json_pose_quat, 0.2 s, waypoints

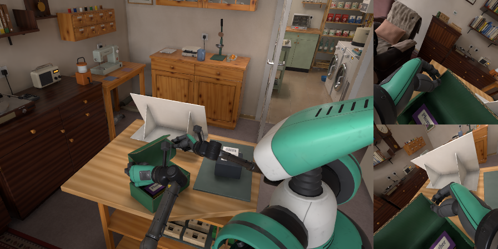R 613 -82 169, 73 52 -44, 59 -81 1, 0, tips 18 43 124, 23 59 127, 6 57 127, -10 43 56, -22 42 51. L 603 115 177, 80 -41 -43, -46 -89 0, 2, tips 19 -44 124, 24 -62 127, 7 -60 126, -10 -43 56, -22 -42 50. Base. Camera -40 539 791, 59 -64 -49, -72 -69 3
{"right": {"position": [0.613, -0.082, 0.169], "rotation": [0.160, -0.808, -0.263, -0.503], "gripper": 0.000, "thumb": [0.018, 0.043, 0.124], "index": [0.023, 0.059, 0.127], "middle": [0.006, 0.057, 0.127], "ring": [-0.010, 0.043, 0.056], "little": [-0.022, 0.042, 0.051]}, "left": {"position": [0.603, 0.115, 0.177], "rotation": [0.125, 0.822, -0.200, 0.518], "gripper": 0.002, "thumb": [0.019, -0.044, 0.124], "index": [0.024, -0.062, 0.127], "middle": [0.007, -0.060, 0.126], "ring": [-0.010, -0.043, 0.056], "little": [-0.022, -0.042, 0.050]}, "base": [0.000, 0.000, 0.000]}

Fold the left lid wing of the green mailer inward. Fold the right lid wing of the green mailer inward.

{"right": {"position": [0.613, -0.065, 0.167], "rotation": [0.177, -0.802, -0.278, -0.498], "thumb": [0.018, 0.062, 0.115], "index": [0.021, 0.043, 0.121], "middle": [0.005, 0.042, 0.120], "ring": [-0.010, 0.042, 0.056]}, "left": {"position": [0.604, 0.099, 0.175], "rotation": [0.141, 0.817, -0.219, 0.515], "gripper": 0.000, "thumb": [0.018, -0.064, 0.114], "index": [0.021, -0.043, 0.120], "middle": [0.005, -0.044, 0.120], "ring": [-0.010, -0.044, 0.055]}}
